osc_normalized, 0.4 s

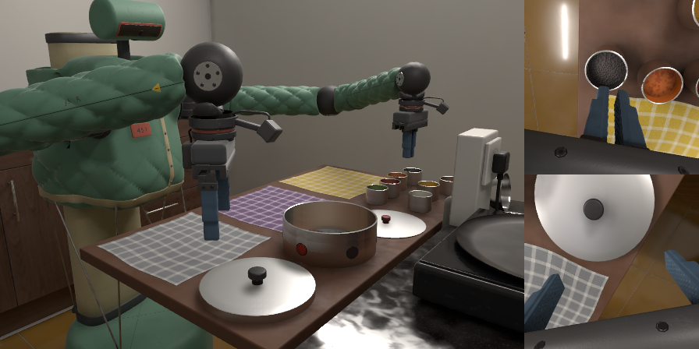R 789 -471 913, 0 0 -100, 50 -87 0, 110. L 867 295 869, 0 0 -100, -26 -97 0, 8. Base. Camera 1189 -959 1146, -53 81 -26, 84 54 -2

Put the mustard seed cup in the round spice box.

[0.000, 0.000, 0.000, 0.000, 0.000, 0.000, -1.00, 0.031, 0.013, -0.046, 0.000, 0.000, 0.000, 0.83, 0.000, 0.000, 0.000]
